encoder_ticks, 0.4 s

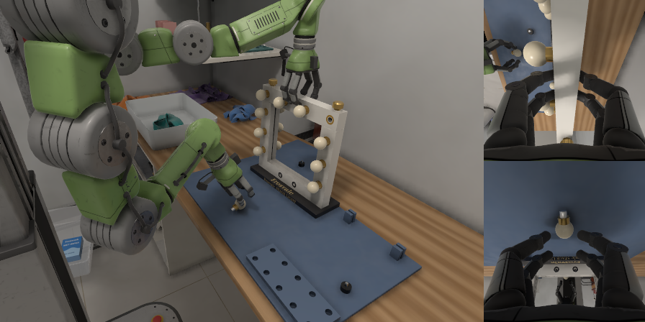R joints -38 -10 6 107 136 96 95, 431 -8 849, 46 2 -89, -6 100 0, 40, tips 18 -28 147, 18 28 147, -18 28 147, -18 -28 147. L joints -19 45 39 29 124 142 -34, 641 4 1105, 4 0 -100, 100 5 4, 26, tips 19 23 144, 18 -19 144, -18 -19 144, -18 23 145. Torso joints 790. Base. Camera 40 -646 1391, 46 74 -50, 86 -52 2
1617,1930,2120,3260,3590,3137,3130,40,18,-28,147,18,28,147,-18,28,147,-18,-28,147,1830,2556,2490,2376,3458,3664,1666,26,19,23,144,18,-19,144,-18,-19,144,-18,23,145,790,0,0,2048

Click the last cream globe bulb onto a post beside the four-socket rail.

1732,2125,2195,3016,3515,3611,2761,40,18,-29,147,18,28,147,-18,29,147,-18,-28,147,1831,2561,2463,2377,3472,3648,1676,12,18,-16,122,18,30,108,-18,30,110,-18,-29,108,789,0,0,2048
